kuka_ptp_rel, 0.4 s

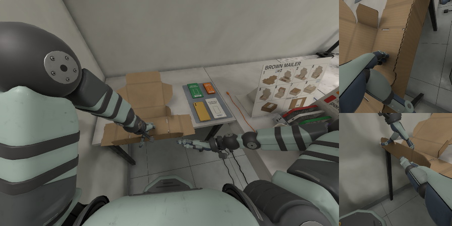R joints 118 64 13 134 -6 -16 -67, 262 -114 773, -50 58 -65, 74 67 3, 25, tips 46 87 62, 22 121 81, 4 129 85, -15 122 81. L joints 141 -9 16 129 1 7 -8, 376 90 774, -29 14 -95, -86 40 32, 81, tips 13 31 89, 18 -110 90, 3 -109 91, -10 -111 88. Torso joints 616. Base. Head -5 54. Camera 122 -8 1339, 58 -5 -81, -8 -100 0

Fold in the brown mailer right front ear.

R: PTP_REL {A1 -0.71, A2 -2.35, A3 2.82, A4 -5.52, A5 -1.09, A6 -2.86, A7 4.52}
R: GRIP(25.2)
L: PTP_REL {A1 -0.05, A2 0.02, A3 -0.03, A4 -0.05, A5 -0.01, A6 -0.03, A7 -0.04}
L: SET_thumb({thumb_x -1.0, thumb_y -0.1, thumb_z 0.6})
L: SET_middle({middle_x 0.2, middle_y -1.1, middle_z -0.6})
